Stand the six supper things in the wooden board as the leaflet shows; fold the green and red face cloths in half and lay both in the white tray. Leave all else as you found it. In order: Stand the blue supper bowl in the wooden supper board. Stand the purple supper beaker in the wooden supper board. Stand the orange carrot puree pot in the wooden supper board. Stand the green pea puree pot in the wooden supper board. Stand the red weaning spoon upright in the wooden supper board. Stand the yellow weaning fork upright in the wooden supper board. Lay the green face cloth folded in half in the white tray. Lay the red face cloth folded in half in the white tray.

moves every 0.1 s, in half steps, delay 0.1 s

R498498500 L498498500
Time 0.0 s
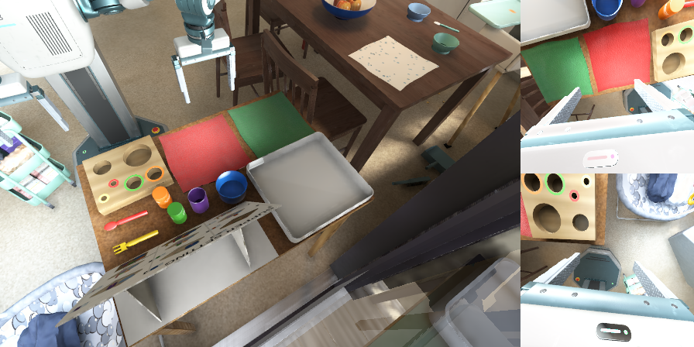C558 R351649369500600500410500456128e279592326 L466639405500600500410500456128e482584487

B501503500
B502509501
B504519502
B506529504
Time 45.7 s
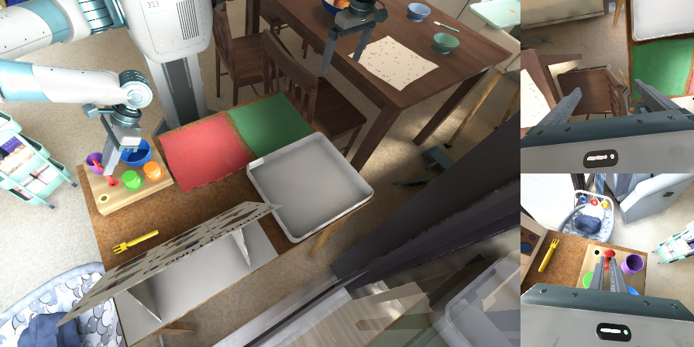C558 R396663349451579464441500581012e351581354 L571639445500600500414500449128e580584528

R498512502
R498514502
R498512500
R498512500
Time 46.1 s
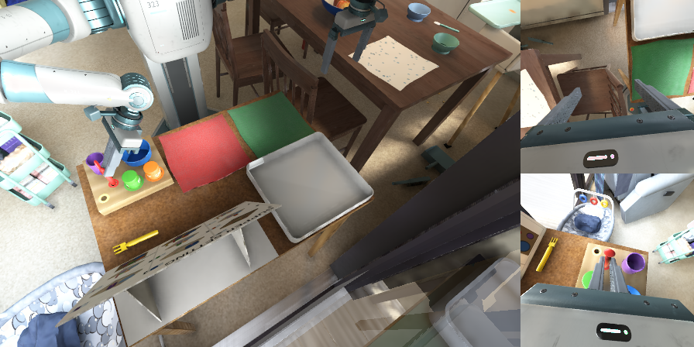C558 R396665349451579464441500581012e352580354 L571639445500600500414500449128e580583528

R498512500
R498512500
R498512502
R498512502
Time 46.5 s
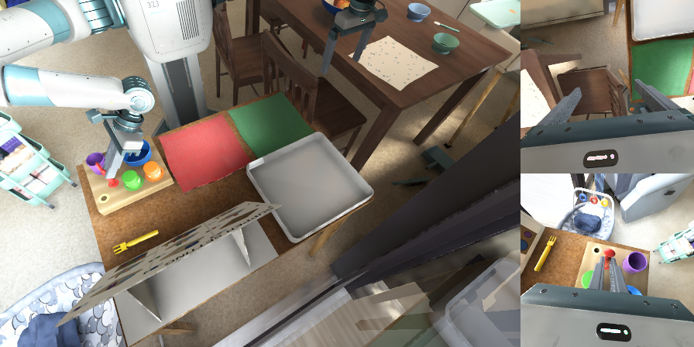C558 R396667349451579464441500581012e353582354 L571639445500600500414500449128e580584528

R498512502
R498512500
R498510500
hold
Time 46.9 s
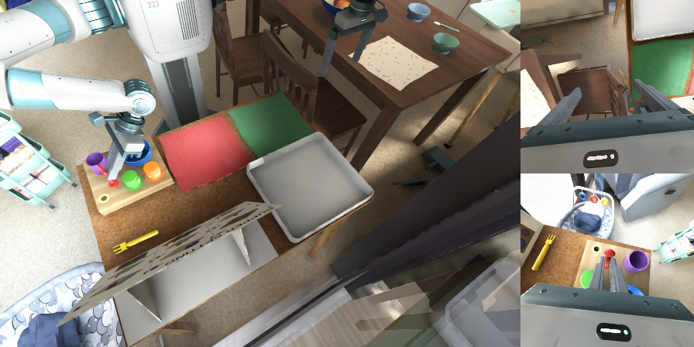C558 R396670350451579464441500581012e353583353 L571639445500600500414500449128e580584528

hold
hold
R498498502500500500512
hold
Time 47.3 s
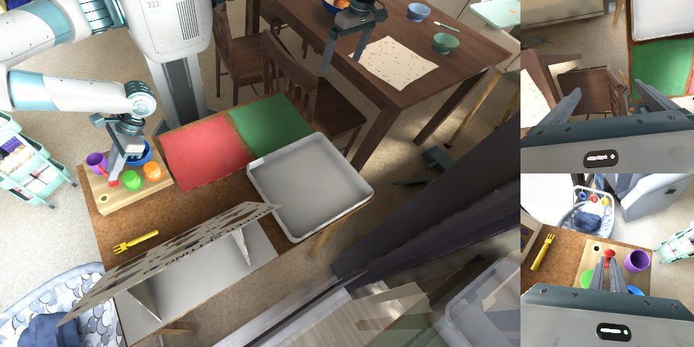C558 R396670349451579464441500581012e353584353 L571639445500600500414500449128e580584528

hold
hold
R498500500
hold
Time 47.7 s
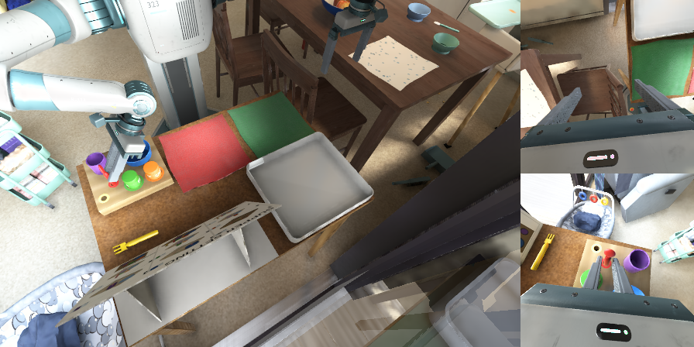C558 R396670350451579464441500581024e354584353 L571639445500600500414500449128e580584528

hold
hold
hold
R510478511
R523458518500500498500
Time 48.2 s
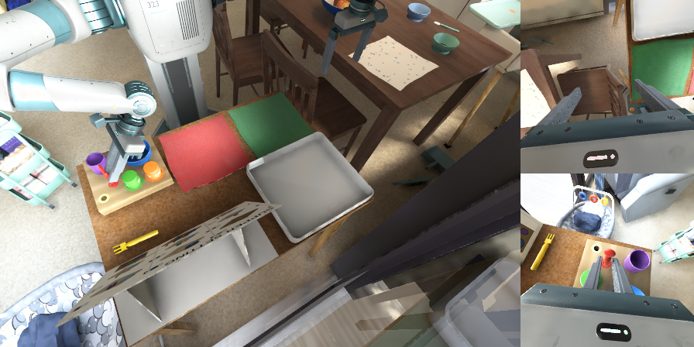C558 R396670349451579464441500581024e354584353 L571639445500600500414500449128e580584528

R541440518503500493500
R552438508506502489500
R551460477515504479500e489478510
R546488446520504470500
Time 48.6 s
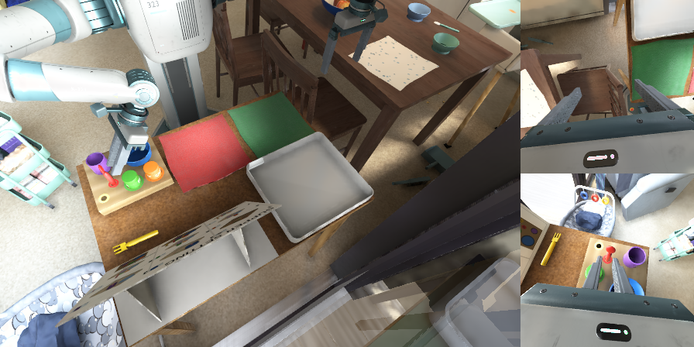C558 R401663352453581465441501581024e356579354 L571639445500600500414500449128e580583528

R538512421524504464500
R534522409524504460511
R533526405523504458500
R532526408523504458500
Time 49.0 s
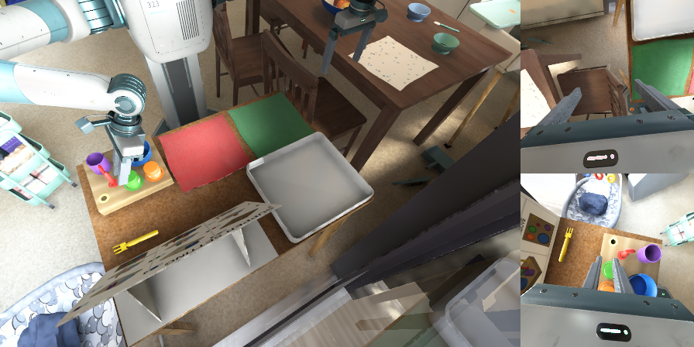C558 R408662343465590475443500582025e348581355 L571639445500600500414500449128e580584528

R530524412523504458500
R527524419523504458500e462538504
R523522427523504458500
R518520434523504458500
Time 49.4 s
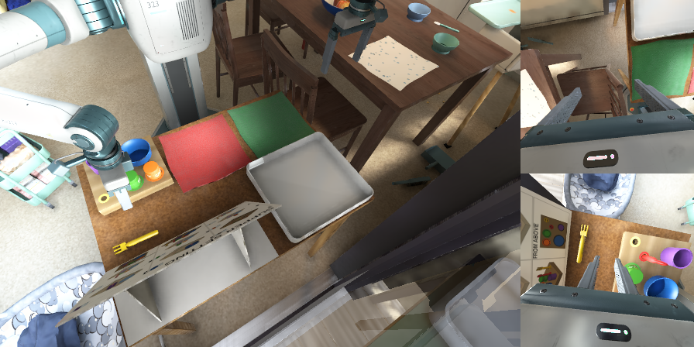C558 R414667327489599492446501584035e340588355 L571639445500600500414500449128e580584529

R513520441523504458500
R510520448524504460500
R505520457524504460500
R502518461524506460500
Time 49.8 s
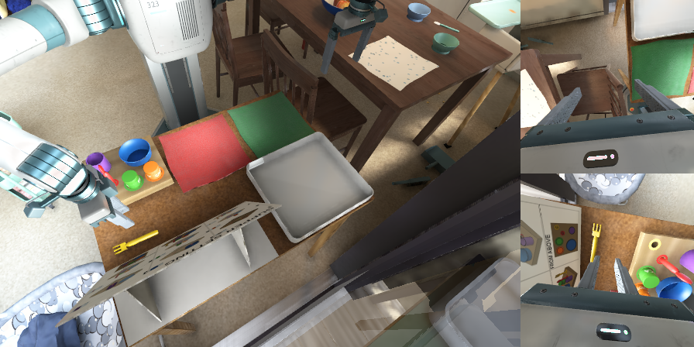C558 R417670316513599507448501585035e336595356 L571639445500600500414500449128e580584529

R499516468523506458500
R497514470523506458500
R497514470522506460500
R497514472520504462500
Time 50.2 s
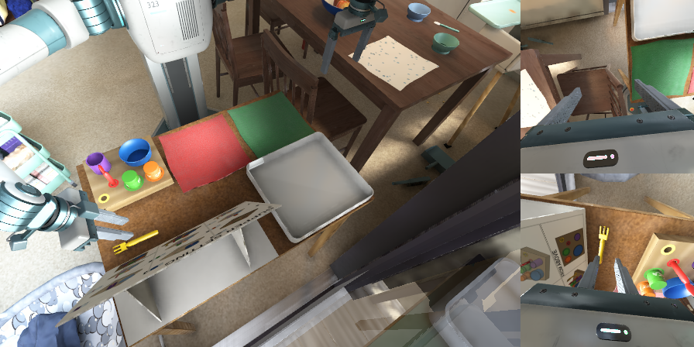C558 R418673311532593518450500587035e333604356 L571639445500600500414500449128e580584529

R501520480517504469500
R504526487513502478500
R505520495
R504510499
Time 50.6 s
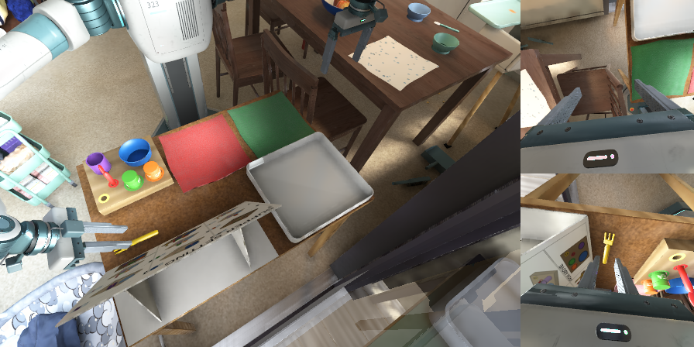C558 R417677306552581528453500588035e333611356 L571639445500600500414500449128e580584529

R500502502500502498500
hold
hold
R500498502500500500500
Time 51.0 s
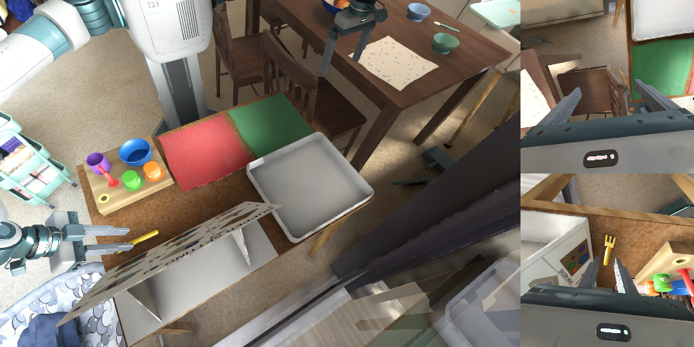C558 R418678306554579529453500588035e333613356 L571639445500600500414500449128e580584529

R503504504
R507514505
R509522507e512502496
R511526508e512508496
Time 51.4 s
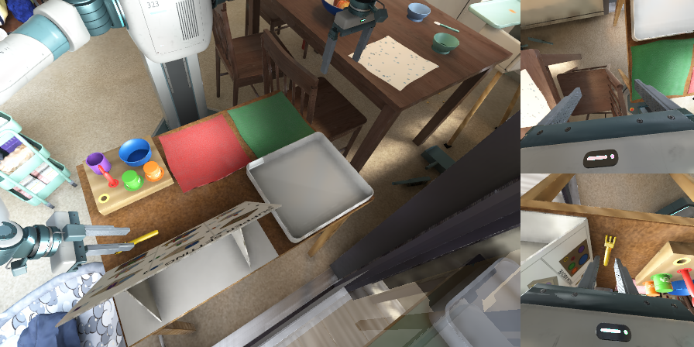C558 R418679306554579529453500588035e333613356 L571639445500600500414500449128e580584529

R509526507e512510496
R507524507e513512494
R505520505
hold
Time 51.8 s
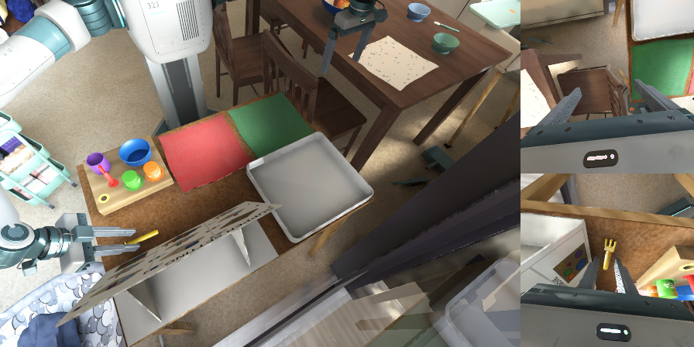C558 R420684307554579529453500588035e334614356 L571639445500600500414500449128e580584528

hold
hold
hold
hold
R498498502500500500464
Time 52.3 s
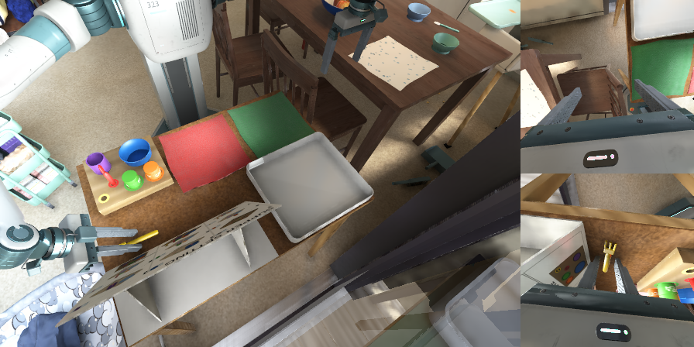C558 R420686307554579529453500588035e335615356 L571639445500600500414500449128e580583529

hold
hold
hold
R500494500
R498472502498500502500
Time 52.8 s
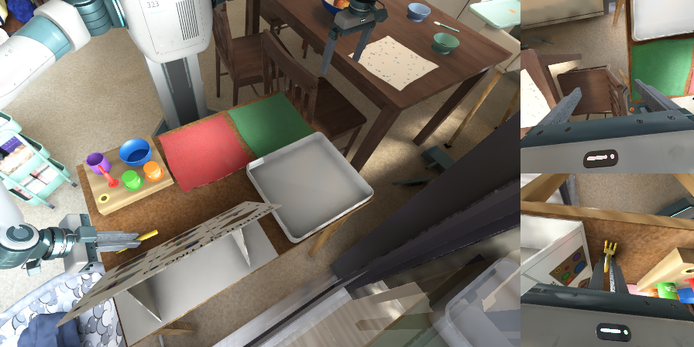C558 R420686307554579529453500588012e335615356 L571639445500600500414500449128e580583529

R497446505497500505500
R486426516494502515500
R477422530492506528500
R469436535488508538500
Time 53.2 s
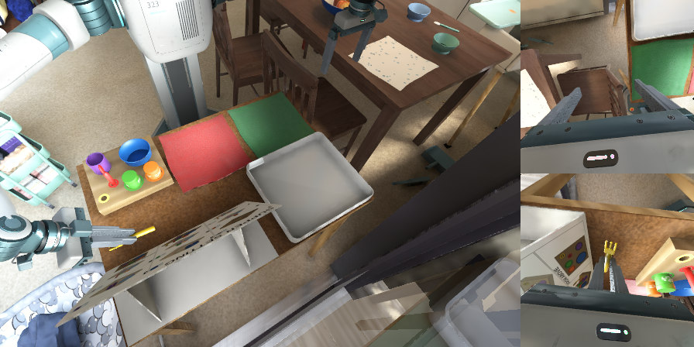C558 R420679308552581528453500589012e333611356 L571639445500600500414500449128e580583529

R467454536487508545500
R467472534485508547500
R468482529485508547500e516450497
R468486529485508547500e525452494
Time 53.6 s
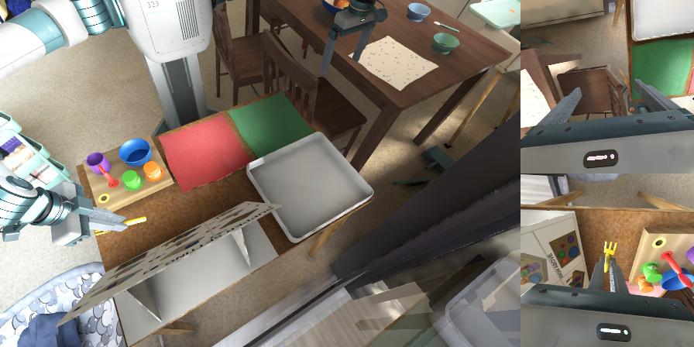C558 R414670314530594518459495591012e330601358 L571639445500600500414500449128e580583529

R468488529485510547500e531452493
R466488530486510549500
R468486529486510549500
R466484530488510549500
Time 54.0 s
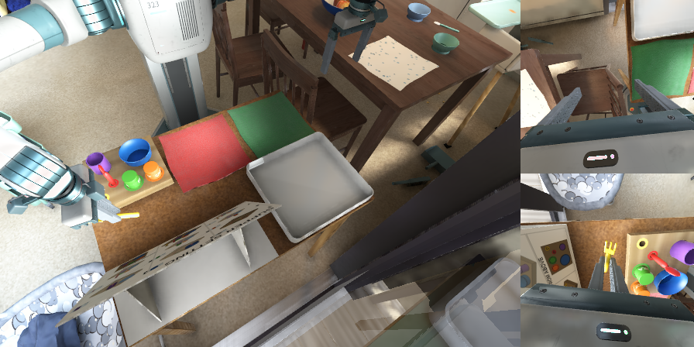C558 R409669319504600509466493594012e333594357 L571639445500600500414500449128e580584528

R468484529487508547500
R468484529485508547500
R469484531485508547500
R467482532485510547500
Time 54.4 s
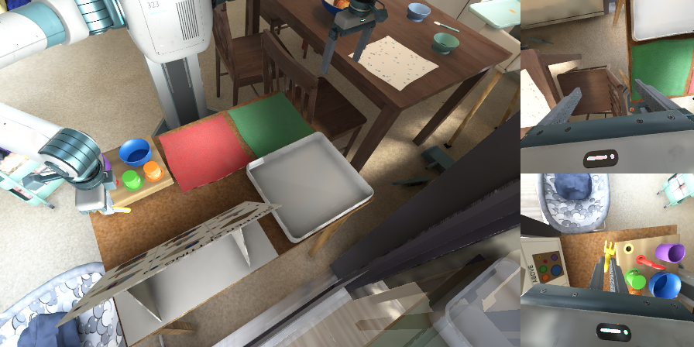C558 R404666324478597502473492596012e340588356 L571639445500600500414500449128e580584528

R467480532485510547500e569470489
R469480531485510547500
R469478531486508549500
R469478531486510549500
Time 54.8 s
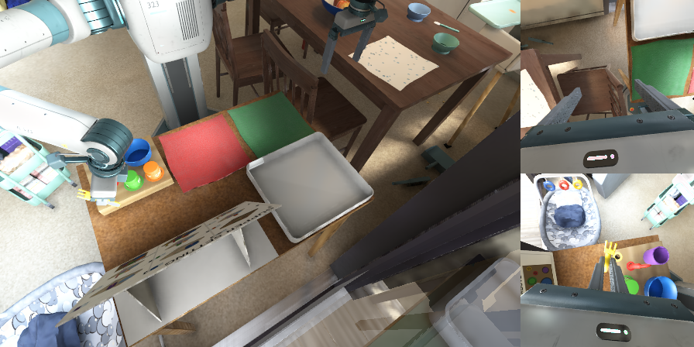C558 R399664329452588496480494598012e350583354 L571639445500600500414500449128e580584528

R471478531487510547500e582474495
R473478531487510545500e587470498
R473480531487508543500e583472501
R478498524489506534500
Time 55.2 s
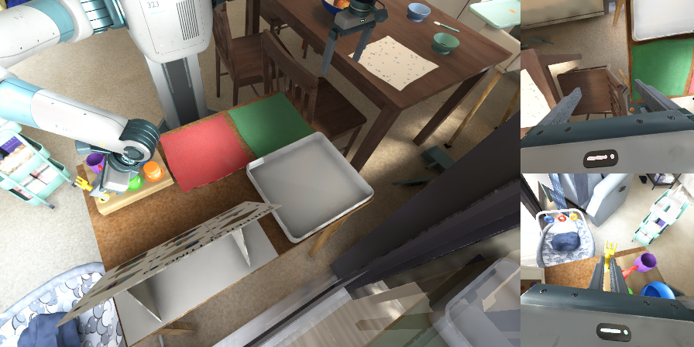C558 R394660334431572493487497599012e362579353 L571639445500600500414500449128e580584529

R484518517494504523500e554508495
R491522510496502513500e538510496
R495514505
hold
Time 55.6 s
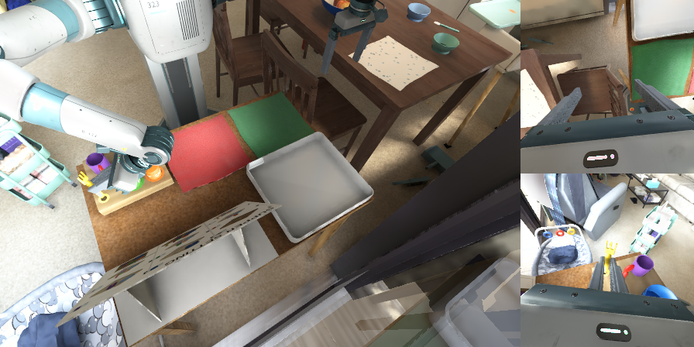C558 R392662336421561492489499599012e372578353 L571639445500600500414500449128e580584529

hold
hold
hold
R498502500
R498506498e508498501
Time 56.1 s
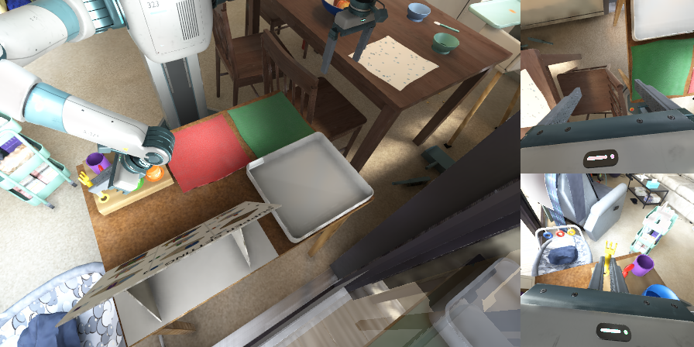C558 R392663336421561491489500599012e372578353 L571639445500600500414500449128e580584529

R498510498e510498500
R498510498500500498500e510498500
R498512500e512498500
R498512500e514496502
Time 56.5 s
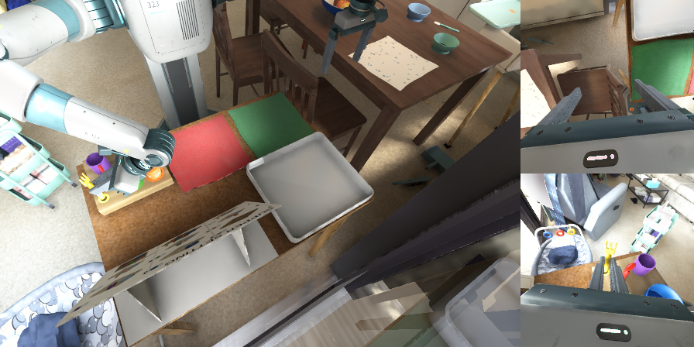C558 R392664336421561491489500599012e373578353 L571639445500600500414500449128e580584529

R498512500e518498501
R498512500e521494503
R498512500e518496501
R498512500e518498501
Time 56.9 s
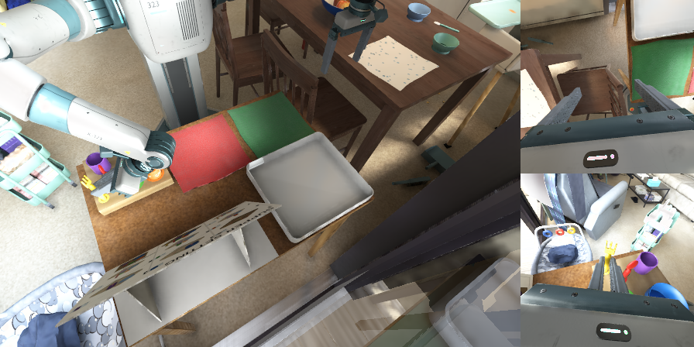C558 R392667336421561491489500599012e375577353 L571639445500600500414500449128e580584529

R498512502e518498501
R498512502e518500501
R498512502e518500501
R498512500e518500501
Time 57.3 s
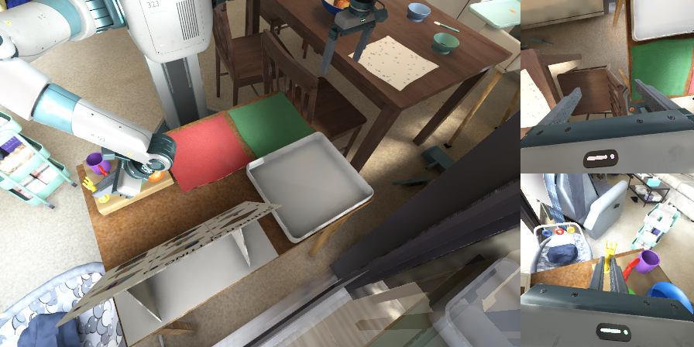C558 R392669336421561491489500599012e378576353 L571639445500600500414500449128e580583529

R498512500e518500501
R498512500e518500501
R498510500e516500501
hold
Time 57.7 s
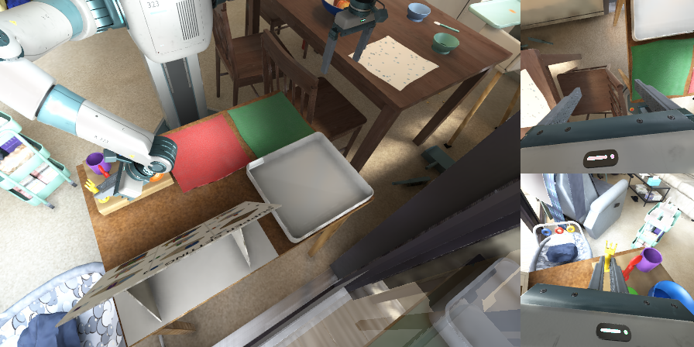C558 R392671336421561491489500599012e380575354 L571639445500600500414500449128e580583529

hold
R498500502
hold
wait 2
R498500500500500500512
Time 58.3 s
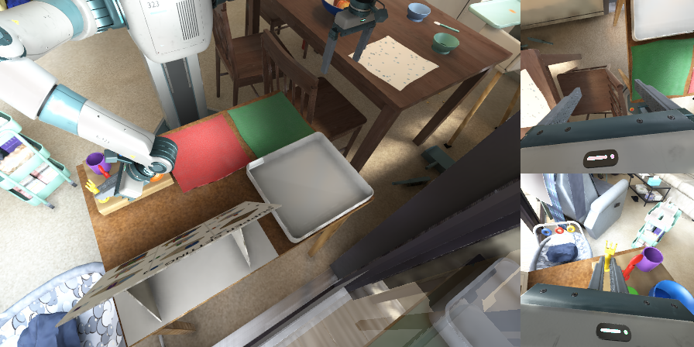C558 R392672336421561491489500599012e381575354 L571639445500600500414500449128e580584529

hold
hold
hold
R517484503 L495506495500508500460
R537468506 L492514487500518500460
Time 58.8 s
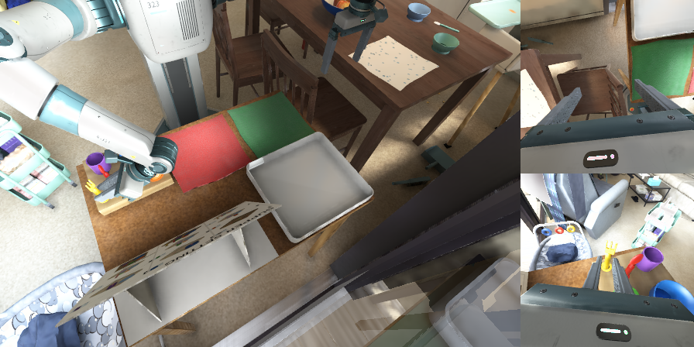C558 R392672336421561491489500599024e381575354 L571639445500600500414500449128e580584529

R562452510 L487526480500530500460
R575446514502500498500 L484534474500540500460
R587452526503498493500 L483540468500544500464
R594464541504496487500e556478517 L480542467500548500500
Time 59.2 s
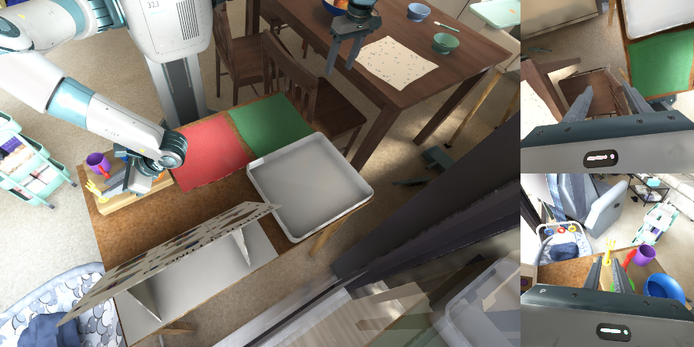C558 R399667337421561491489500599024e387572355 L570642443500600500409500459071e581584526

R599484559505492481500e561468525 L480542465498548500500
R601502573508490476500e569454535 L478542467498548500500
R603516583510488472500e574446545 L479542469498548498500
R602524589511488470500e575446549 L477540469498548498500
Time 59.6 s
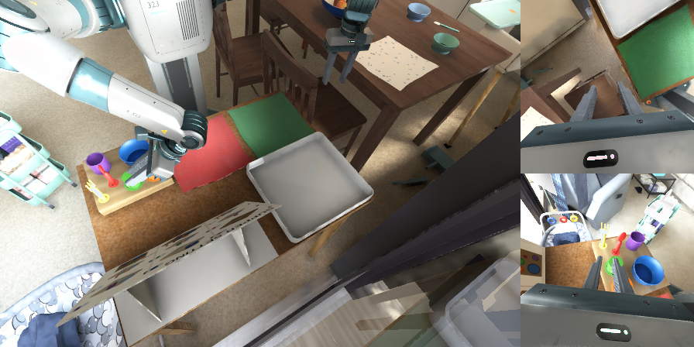C558 R417662345428568490485498599024e396566359 L567650436499600501401499488050e581586520

R602528591511486468500e571448551 L475542474500548500500
R602530593511486466526e565454550 L472540478500548500500
R602530593513486466500e561460549 L467542485500548500500
R603528595513488466500e556466548 L464542492498546500500
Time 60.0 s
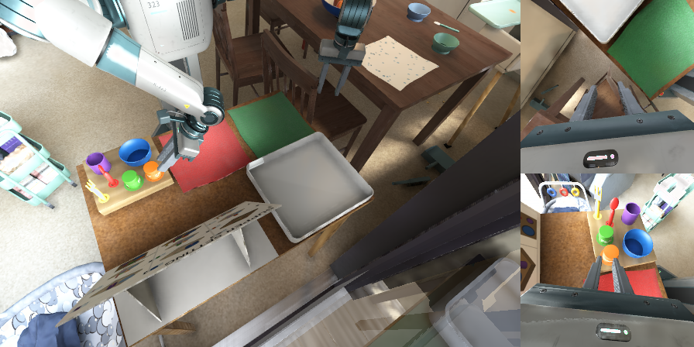C558 R432666358439579489478496597024e408557368 L564656432500600500401500512050e582588514

R603528595513488466500e554472546 L459542499498546500500
R605528594513488466500e554478544 L458542505498548500500
R605528594513486466500e554482544 L453542510500548500500
R605528594511486466500e552484544 L452542514500548500500
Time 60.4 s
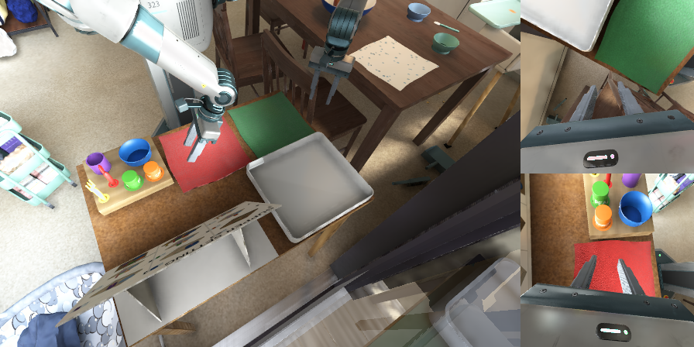C558 R452671375458590491469495595050e418551376 L557665431500600500409500542050e582591512

R605528594511486466500e552488544 L448542517500548500500
R605526594513486466500e552492544 L447542521500548500500
R605524594513486466500e552494546 L449542521498548500500
R602526593511486466500e552498546 L449542521500546500500
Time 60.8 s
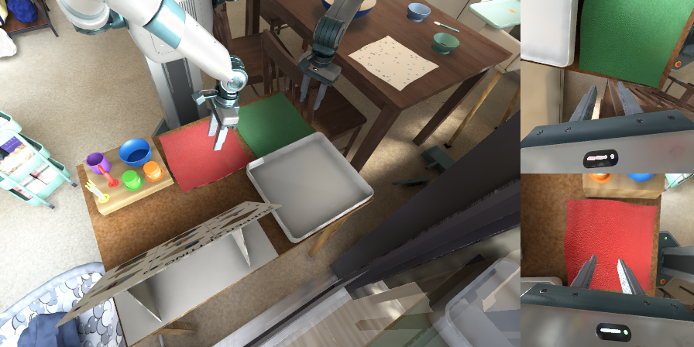C558 R469676391476597494460496592050e428549385 L550672433500600500424500565050e583593510

R596528590511488468500e552504544 L450544518500544500500
R586530579509490470500e551508540 L454544516500542500500
R562534557509492478500e546514533 L465548512500530500500
R538538534 L479548507500518500500
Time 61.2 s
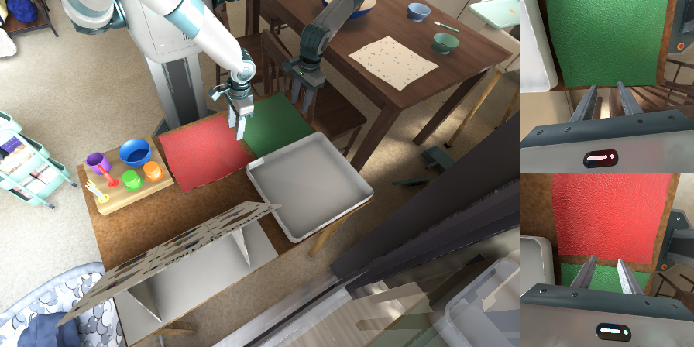C558 R486681405494600499453498588050e437548393 L542680436500600500444500583050e583596508

R517534516503498491500 L488540504
R505526507 L494526501
L496512501
hold
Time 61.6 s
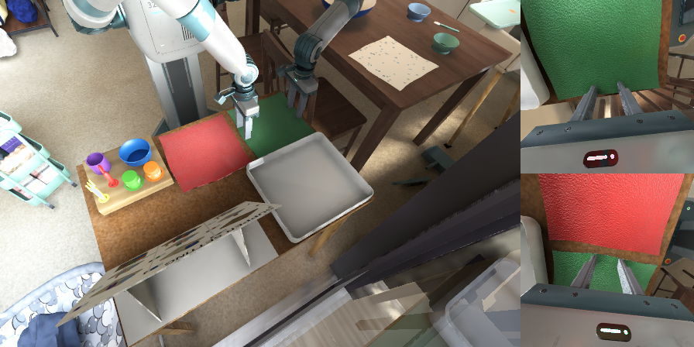C558 R491687410500600501451499587050e442550396 L539687437500600501450500587050e583600507

hold
hold
R498504502500500502490 L498502500500500500490
R498504502500500502490 L498502500500500500490
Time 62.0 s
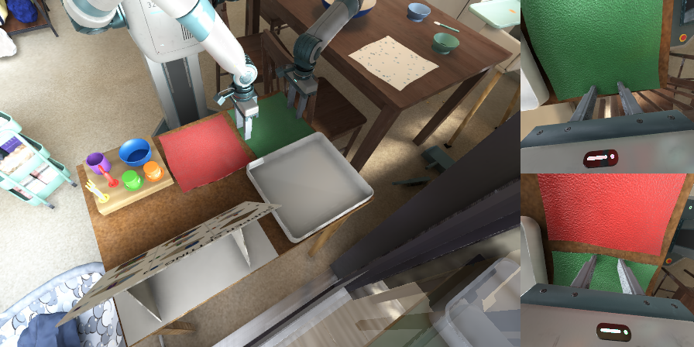C558 R491687410500600500451500587050e442550397 L539687437500600500450500587050e583600507

R498504500500498500496 L498502500500500500496
hold
hold
R498504500500500500500
